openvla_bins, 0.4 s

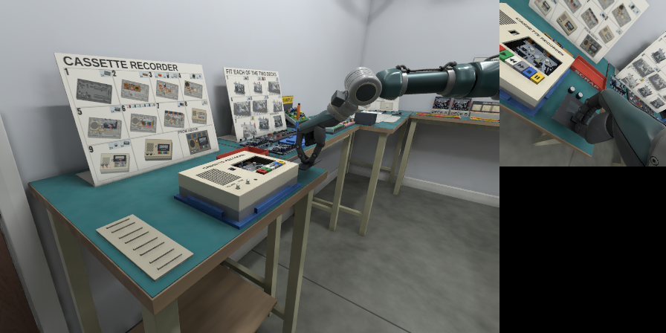R 164 -24 679, -3 94 33, -80 -22 56, 5, tips 15 37 124, 24 57 125, 6 57 125, -10 42 56, -22 42 51. Base. Camera 253, 3 -94 -34

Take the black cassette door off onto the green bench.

128 148 135 128 128 128 0 128 128 128 128 128 128 128 128 128 128 128 128 128 128 128 128 128 128
